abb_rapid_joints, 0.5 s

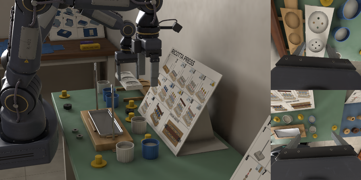R joints 16 10 14 86 -23 84 0, 428 -330 283, 0 0 -100, 0 -100 0, 110. L joints 16 39 15 83 -33 62 -80, 537 291 88, 0 0 -100, -100 3 0, 73. Torso joints 480. Base. Camera 61 -1455 645, 26 91 -32, 96 -28 0
T_ROB_R: MoveAbsJ [16.2,9.6,14.3,86.1,-22.6,84.1,0.2], vmax, fine, tool0;
T_ROB_R: g_MoveTo 110.0;
T_ROB_L: MoveAbsJ [16.2,38.8,14.7,82.5,-33.5,61.8,-79.7], vmax, fine, tool0;
T_ROB_L: g_MoveTo 73.2;
Set_torso [480.1];
Set_base [0.0,0.0,0.0];

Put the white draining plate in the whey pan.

T_ROB_L: MoveAbsJ [6.8,35.3,17.0,76.2,-30.8,74.6,-74.5], vmax, fine, tool0;
T_ROB_L: g_MoveTo 62.3;
Set_base [-0.1,0.0,0.0];
